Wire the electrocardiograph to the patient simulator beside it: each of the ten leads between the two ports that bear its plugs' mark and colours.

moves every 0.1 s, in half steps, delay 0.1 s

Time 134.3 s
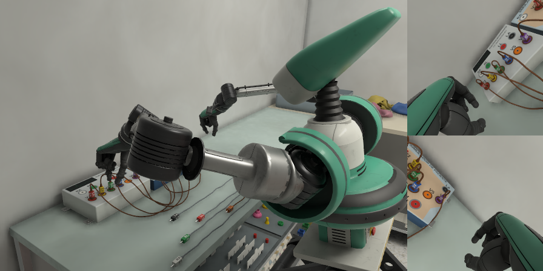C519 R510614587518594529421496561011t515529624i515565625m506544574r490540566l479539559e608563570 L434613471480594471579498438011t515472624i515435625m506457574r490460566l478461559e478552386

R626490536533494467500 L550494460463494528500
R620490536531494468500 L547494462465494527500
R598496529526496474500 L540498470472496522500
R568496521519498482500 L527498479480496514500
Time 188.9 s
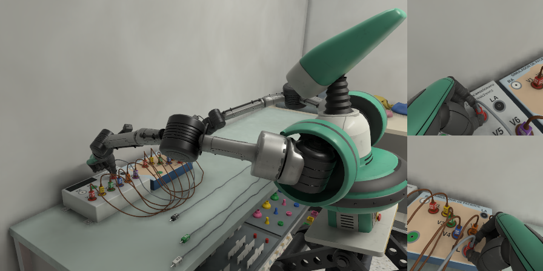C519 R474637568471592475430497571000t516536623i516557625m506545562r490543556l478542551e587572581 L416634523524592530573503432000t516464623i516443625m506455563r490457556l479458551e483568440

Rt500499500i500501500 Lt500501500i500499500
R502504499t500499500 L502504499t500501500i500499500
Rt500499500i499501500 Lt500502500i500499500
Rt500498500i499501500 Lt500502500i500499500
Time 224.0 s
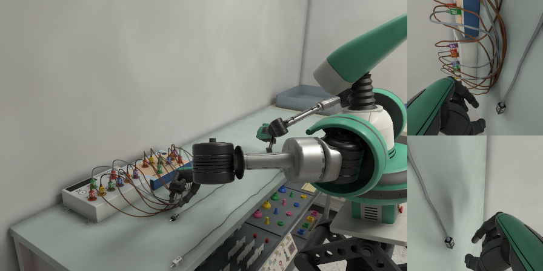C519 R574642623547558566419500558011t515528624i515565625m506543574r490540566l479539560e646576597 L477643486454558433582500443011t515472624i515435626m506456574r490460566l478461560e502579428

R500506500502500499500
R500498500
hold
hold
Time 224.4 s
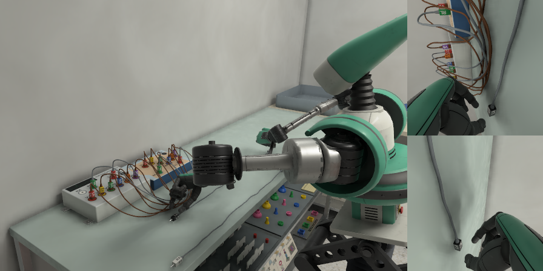C519 R574643623548557567419500558011t515528624i515565625m506543574r490540566l479539560e645576597 L477645486453557433582500442011t515472624i515435626m506456574r490460566l478461560e502580429

hold
L500498500
L498498501
hold
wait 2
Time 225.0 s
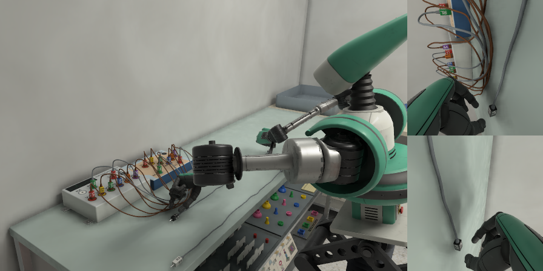C519 R574644623548557567419500558011t515528624i515565625m506543574r490540566l479539560e645576597 L477645486453557433582500442011t515472624i515435626m506456574r490460566l478461560e502580429

R500510500 L502510499500502500500
R501522502 L500520497
R501528502 L499528498500502500500
R501526502 L498526501
R500522500e497516500 L500522500
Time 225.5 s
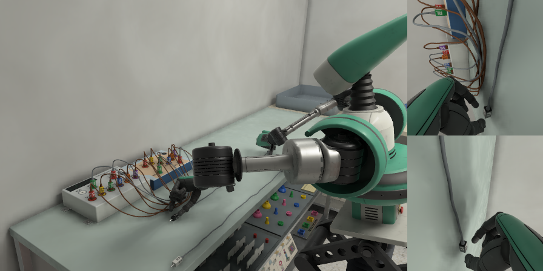C519 R574647624548557567419500558011t515528624i515565625m506543574r490540566l479539560e644577597 L477648486452557433581500442011t515472624i515435626m506456574r490460566l478461560e502582429

R500516500t500502500i500498500e502520499 L500516500t500497500i500504500
R500508500t500504500i500496500e503510500 Lt500495500i500506500
L502504499t500495500
Rt500504500i500496500 Lt500495500i501506500
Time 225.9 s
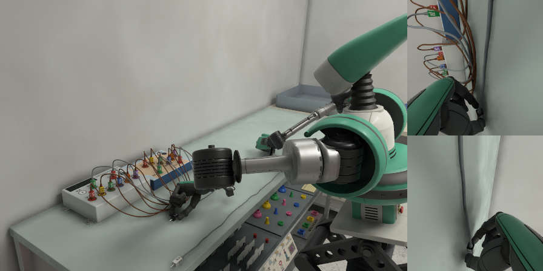C519 R574651624548557567419500558009t515530624i515564625m506543574r490540566l479539560e644580597 L477652486452557434581500441008t515470625i515438626m506456574r490460566l478461560e502583430

R500498500t500504500i500496500 Lt500495500i501507500
Ri500496500 Lt500495500i501507500
Rt500504500i501496500 Lt501496499i501505498
Rt500502499i500498499 Lt501492497i501509496m500500498r500500498l501500498
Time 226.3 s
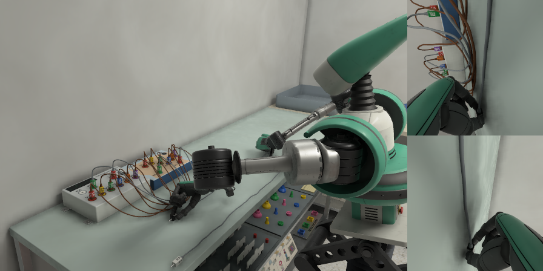C519 R574651624548557567419500558003t515534624i516560626m506543574r490540566l479539560e644580597 L477652486452557434581500441002t515466625i516442627m506456574r490460566l478461560e502584430

Rt500506498i501494498m500500498r500500498l500501498 Lt501493497i501507496m500500497r500500497
Rt501510496i502490496m500500497r500500497l501500497 Lt501495498i501506498m500500497l501500497
Rl501501497 Lt501495498m500500497r500500497
R499492498t501510497i501489496m500500497r500500497l501501497 L501494502m500500497r500500497l500500498
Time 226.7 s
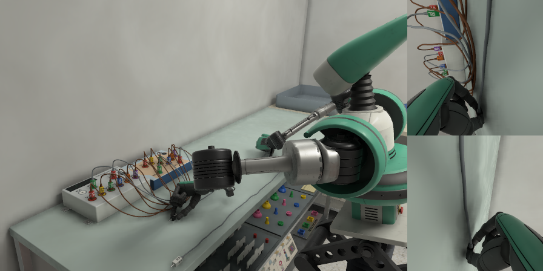C519 R574651624548557567419500558001t515535624i516558625m506544572r490540564l479539558e644580597 L477652486452557434581500441002t515466624i516442626m506456571r490460563l479461557e502584430

R498484497i501490497m500500497r500500497 L502484503m500500497l500500498
R494468492498500501500m500500497l500500498 L505468507t500495499m500500497r500499498l500499498
R491456487495500503500m500500497r500500497l500500498 L506454508505500497500e500476493
R478438476484500512500 L499436506518500487500e502464462
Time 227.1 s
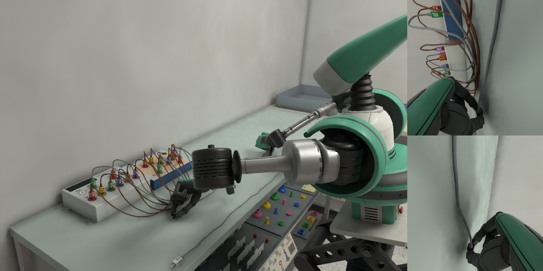C519 R573647622547558566419500558001t515535624i516558625m506544569r490540561l479540555e645579597 L477648487452558434581500441002t515467624i516443626m506456568r490459560l479460555e502581429

R464424467469500522500m500500497r500501497l500501498 L491422501531500478500e508462431
R456416458460500530500 L488414496541498471500t501493498e514466409
R453418455455500534500m500500497r500501498l500501498 L487414495546498468500e522472406
R453418457451500535500 L482416495549500465500t501492498i501507498m500500499r499499499l500500499e529478406
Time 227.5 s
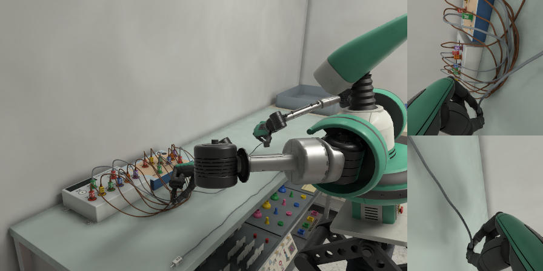C519 R567634616538575554418500558001t515535624i516558625m506544566r490541558l479541553e649575596 L476635488461575446581500442002t515467624i516443626m506456567r490459560l479459554e504575418

R451420459451498535500m500500497r499501498 L482416495549500465500t501494499i501506498r499499498
R454424459453500533500 L483420493547498467500r500499499
R457430464456500531500 L484426494544498469500i501505498
R468446471466500524500 L487444495533500477500
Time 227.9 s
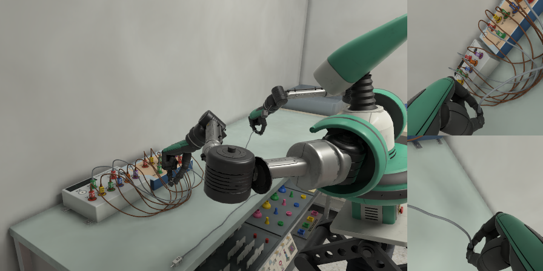C519 R555617605515597521418500558001t515535624i516558625m506544563r490542556l478541551e653570595 L473617488486597479582500443002t515467625i516443626m506456566r490458559l478459553e511572398

R480466482477500516500 L490464497521500485500
R490484493489500508500 L497484500511500492500
R496494498 L498494501m500500501
hold
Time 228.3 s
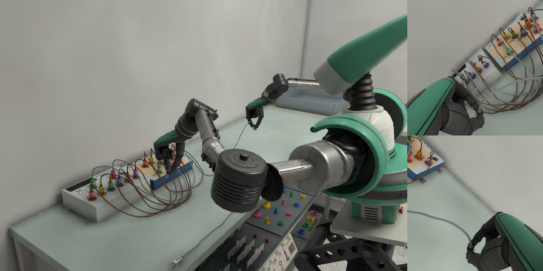C519 R551611601505600507418500557001t515535624i516558625m506544563r490542556l478541551e654570595 L472610489495600493582500442002t515466625i516442626m506456566r490458559l479459553e513572394

hold
hold
hold
L502500499
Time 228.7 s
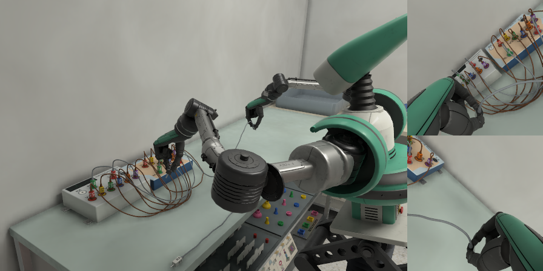C519 R551611601505600507418500557001t515535624i516558625m506544563r490542556l478541551e654570595 L472611489495600493582500443002t515466625i516442626m506456567r490458559l479459553e513572394

hold
L502500499
hold
hold
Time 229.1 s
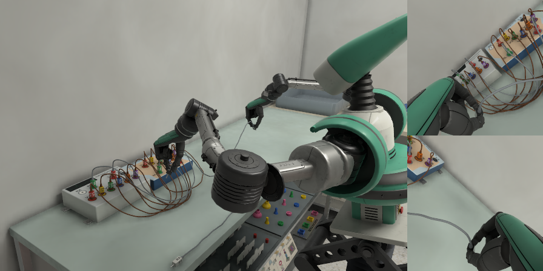C519 R551611601505600507418500557001t515535624i516558625m506544563r490542556l478541551e654570595 L472611488495600493582500442002t515466625i516442626m506456567r490458559l479459553e513572394

hold
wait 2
B503503500
Rt502510497m500501500r500501500l500501499 B511508501
B521515501
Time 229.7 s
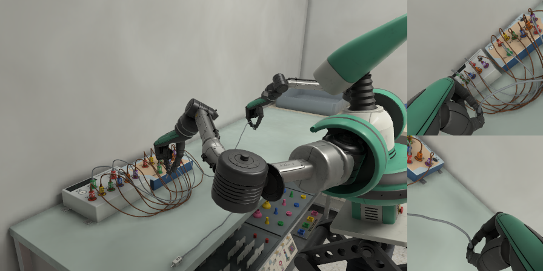C519 R551611601505600507418500557001t515535624i516558625m506544563r490542556l478541551e652570595 L472610488495600493582500443002t515466625i516442626m506456567r490458559l479459553e511572394

B528521502
B530523502
B528521502
B521515501
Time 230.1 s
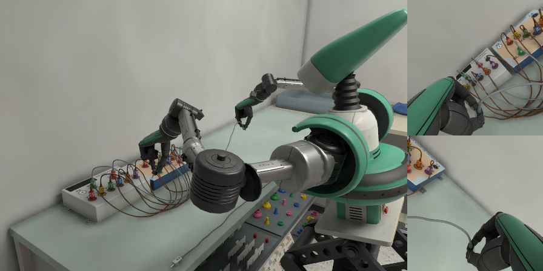C519 R535611600506600507418501557002t516535624i516558625m506545563r490543556l478542551e636570595 L457611487496600493582499443002t515466625i516442626m506456567r490458559l479459553e497572393

B511508500
hold
hold
hold
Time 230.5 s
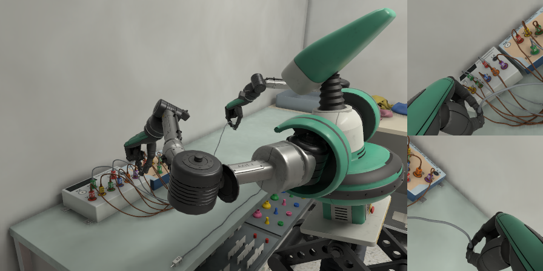C519 R530611600505600507418500557002t516535624i516558625m506545563r490543556l478542551e633570595 L452611487496600493582500443002t515466625i516442626m506456567r490458559l479459553e494572393

hold
hold
hold
hold
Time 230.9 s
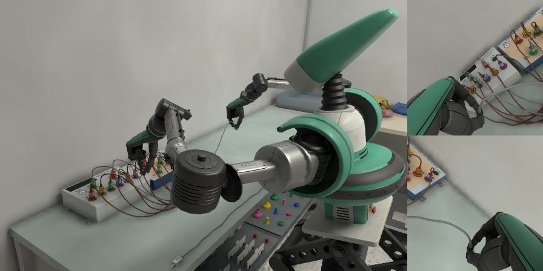C519 R530611600505600507418500557002t516535624i516558625m506545563r490543556l478542551e633570595 L452611487495600493582500443002t515466625i516442626m506456567r490458559l479459553e494572393

hold
hold
hold
R487500492497500509500 L497500507507502500500
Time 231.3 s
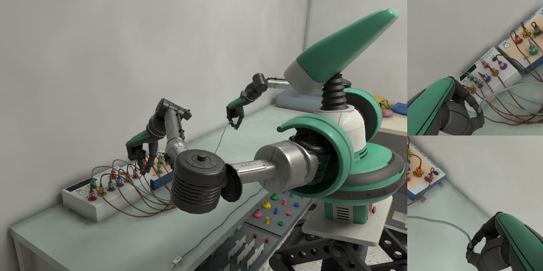C519 R530611600505600507418500557002t516535624i516558625m506545563r490543556l478542551e633570595 L452611487495600493582500443002t515466625i516442626m506456567r490458559l479459553e494572393

R470498482494500519500 L494498516519506499500
R446498467488500535500 L486498529534510496500
R424500453483498549500 L481500540547514497500
R410502444481498560500 L478500549554518497500
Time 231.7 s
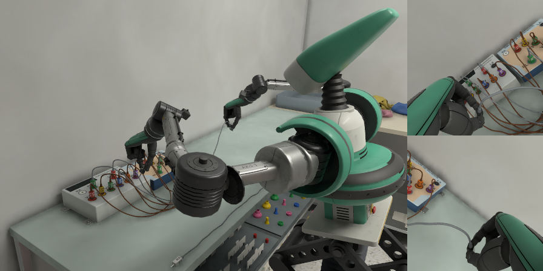C519 R522611595488599501419489557002t516535624i516558625m506545563r490543556l478542551e632572595 L450611492497600509579508440002t515466625i516442626m506456567r490458559l479459553e496574390

R403502441480500563500 L476500553558520496500t501493498i501507498m500500499
R401504442480500565500 L474502554561520497500t501491497i501508497m500500498r499500499
R398506444479498564500e450540505 L473504555559518498500i501509497m500500497r499499498l500499499
R393508458483496556500e432550504 L466506560552516498500t502490497i502510497l500499498
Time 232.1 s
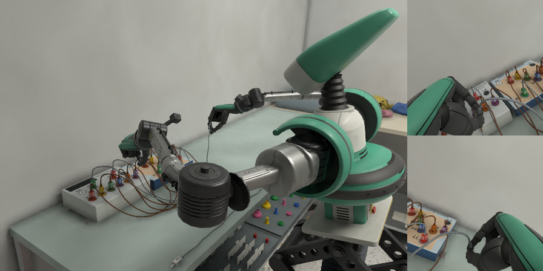C519 R500611583447584488429464560002t516535624i516558625m506545563r490543556l478542551e625578596 L446611505504588548571531437002t515466624i516442625m507456566r490458558l479459553e496578389

R386510477487498548500e416560498 L458506566543512499500t502489496i502511496m500499498r500499498
R384514508494500533500 L449510570529506504500
R385512531498500518500 L443510572515502504500
R391518547497500502500 L440518568502500496500m500500499e465522586
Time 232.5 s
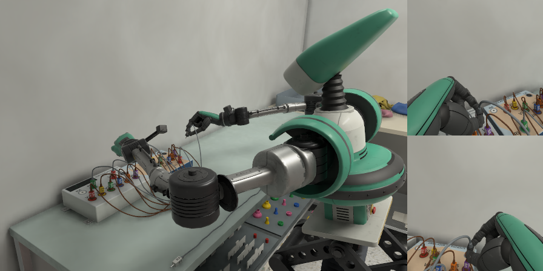C519 R476612580426565481440450562002t516535624i516558625m506545563r490543556l478542551e607588595 L437612519508573568567547442002t515466624i516443625m507455564r490457556l478458551e490584401

R403526546490500490500 L443524564494500487500
R432526535486502480500e420450480 L458524544486500480500
R462528522483502475500e443432484 L474528526482498474500
R480524517482502474500 L482524513481498472500
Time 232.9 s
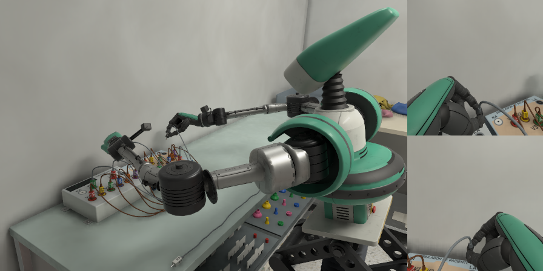C519 R459618587433569475435461566002t516535624i516558625m506545563r490543556l478542551e590580590 L427617530516575564571536439002t515466624i516443625m507455563r490457556l478458551e485585416

R485526513481502472500 L484524511479500473500
R486526515483502473500 L485526510480500475500
R487524516486502476500e452460470 L486526512484500477500
R488524514485502479500e462500477 L489528508484500477500t501490497i501509497
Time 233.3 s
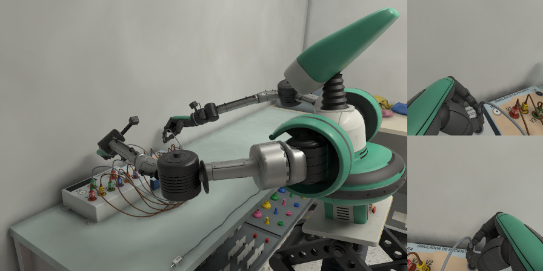C519 R456624589445577467431480569002t516535624i516558625m506545563r490543556l478542551e582570586 L425621532529579554575516436002t515466624i516443625m507455563r490457556l478458551e483584425

R489526508484502477500e471532483 L489528508485500479500t501494499i500505499
R492522503487500482500e476534487 L493522507489498484500t500496499m500501502r500500501l501500501
R498520501e488522494 L498518504m500501503r500501502
R500510500e496508498 L500508500497500500500t500495499i501507498l501501502
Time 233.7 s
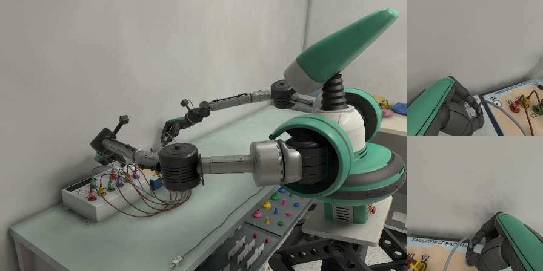C519 R454630591457580459429499571002t516535624i516558625m506545563r490543556l478542551e575574582 L423628533541578546577497436002t515466624i516442626m507456564r490457557l478458552e483585438

R502504499500500500500e500504500 Lm500500502r500501502
hold
hold
hold
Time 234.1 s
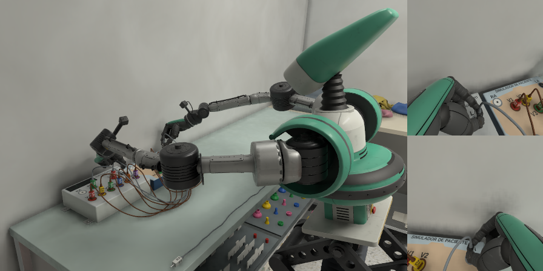C519 R454631591457580459429499571002t516535624i516558625m506545563r490543556l478542551e575574582 L423629533541579546577497436002t515467624i516443626m507456566r490458559l479459553e483585438

hold
hold
R500496500
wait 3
R500504497502500499500 L500502500
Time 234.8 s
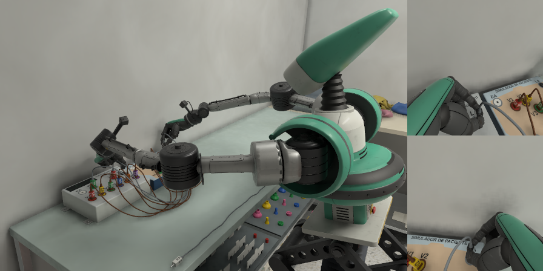C519 R454631591457580459429499571002t516535624i516558625m506545563r490543556l478542551e575574582 L423629533541579546577497436002t515467624i516443626m507456566r490458559l479459553e483585438

R499508496502500496500 L498506501497500500500
R499510496502500496500 L498508501
R499510498 L500508500
R500510500 L500510500
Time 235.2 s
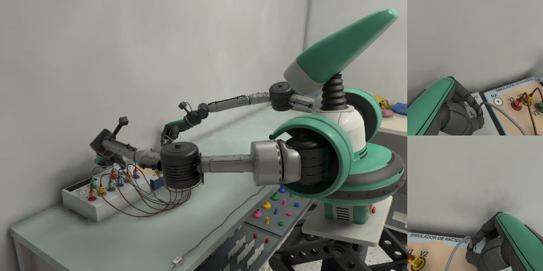C519 R454633590459582460429499571002t516535624i516558625m506545563r490543556l478542551e574575581 L422630533541579545577497436002t515467624i516443626m507456566r490458559l479459553e483585439

R500508500 L500510500
R502506499 L500510500t501493498i501507498
R500506500502500499500 L500508500498500501500t501491497i501509497r500500499
R499502498509500491500 L503504500489500508500t501490497i502510497m500500499r500499499l500499499
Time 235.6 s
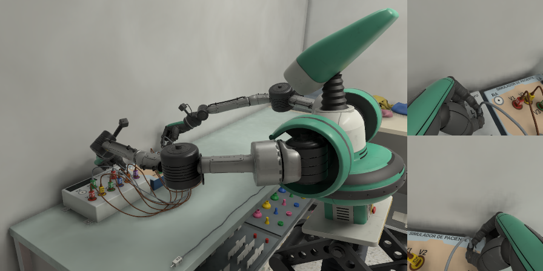C519 R454634590459582460429499571002t516535624i516558625m506545563r490543556l478542551e574575581 L422631533541580544577497436002t515466624i516443626m507456566r490458559l479459553e483586439

R497500495517500483500 L505502504478502518500t501489497i502511496m500500498r500499498l500499498
R497498495521500478500 L505500507473502524500t501488497i502512496
R495498496521500478500 L505498507474500523500m500499498r500499498e497462507
R497500500514500485500 L502500503483500514500
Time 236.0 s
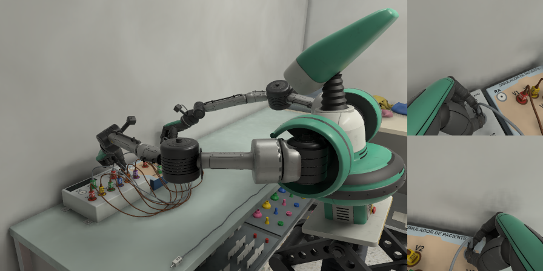C519 R454634590470591471429499571002t516535624i516558625m506545563r490543556l478542551e569572577 L423631534529591530577497436002t515466624i516443626m507455564r490457557l478458552e483580440

L500500500492500506500t501489497i502510497
Lt501490497m500500499
Lt501489497i502511496
Lt501488496i501512495
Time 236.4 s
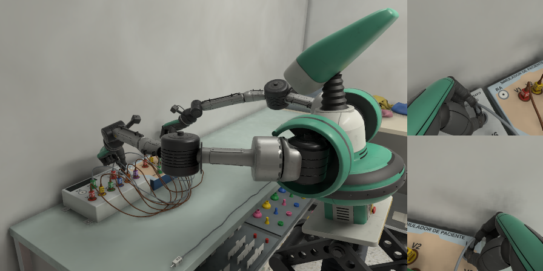C519 R454634590473593474429499571002t516535624i516558625m506545563r490543556l478542551e568571576 L423631533527593527577497436002t515466625i517443626m507455563r490457556l478458551e483579440

Lt501487496i501513495
Lt501489497i501511497
Lt500492498i501507498
Lt500494498i501506498m500501502r500501501l500500501
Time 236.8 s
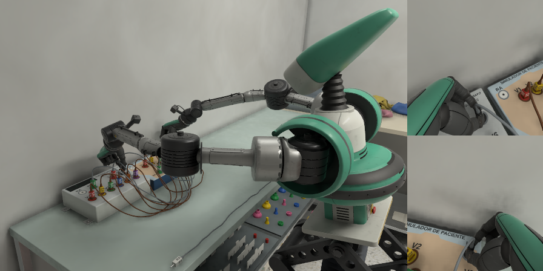C519 R454634590473593474429499571002t516535624i516558625m506545563r490543556l478542551e568571576 L422631533527593527577497436002t515466625i516443626m507455563r490457556l478458551e483579440

Lt500492498i501508497
Lt501493498i501507498m500501503r500501502l500501502
Lt501492498i501508498
Lt501491498i501509498
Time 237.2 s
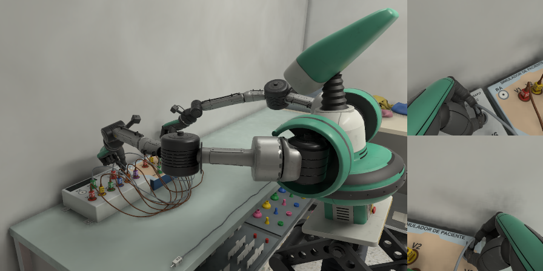C519 R454634590472593474429499571002t516535624i516558625m506545563r490543556l478542551e568571576 L423631533527593527577497436002t515467625i516443626m507456565r490458558l478459553e483578440

Lt501489497i502510497m500499499r500500499l501500499
Lt501488497i502511496m500499498r500499499l501499498
Rt501518494i503481492m500500501l501499501 Lt502479493i503520492m500500499l500499499
Rt503528487i506471485 Lt503471488i505528486
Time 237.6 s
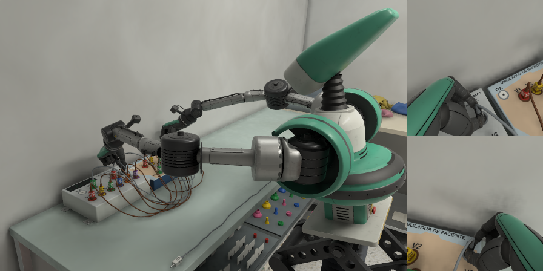C519 R454634590472592474429499571001t516535624i516558625m506545563r490543556l478542551e568571576 L422631533527593527577497436002t515466625i516444626m507455564r490457557l479459552e483578440

Rt503529487 L500502500t504467486i506531484m500500499
Rt503529487i506471485 Lt505466484i507532482r499500499l500500499
R502502499m500500499 L500506500
R502506499 L501510502
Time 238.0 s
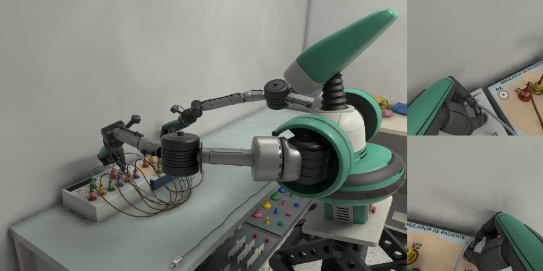C519 R454634590472592474429499571000t516536624i516557625m506545564r490543556l478541551e568571576 L422631533527593527577497436001t514465625i516444626m507455564r490457557l478458552e483579440

R501512502 L501514502
R500516500 L500520500
R500516500 L500520500
L498518501
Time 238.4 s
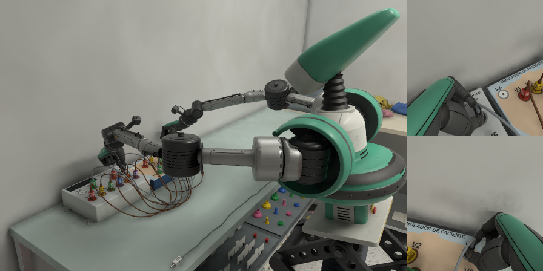C519 R455635590472592474429499571000t516536624i516557625m506545563r490543556l478541551e568572576 L423632533526593527577497436000t515465624i516444626m507455563r489457556l478458551e483579441

hold
L500514500
hold
Rt504532485i507467482l500501500 Lt505463482i508536480m500500499
